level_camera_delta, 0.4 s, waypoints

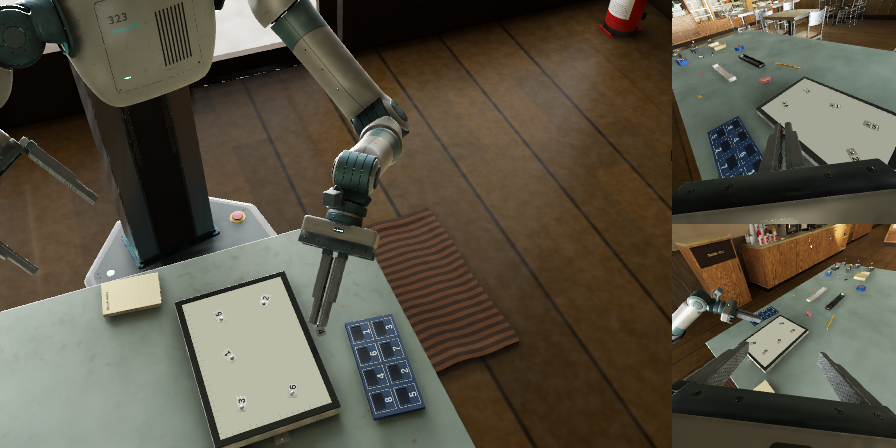R -416 840 741, 76 57 -31, -50 20 -84, 128. L -29 1043 723, -25 56 -79, -95 0 30, 6. Camera 1116, 0 74 67, 100 0 0

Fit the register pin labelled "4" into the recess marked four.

R500500500500500500500 L570516447499511500501
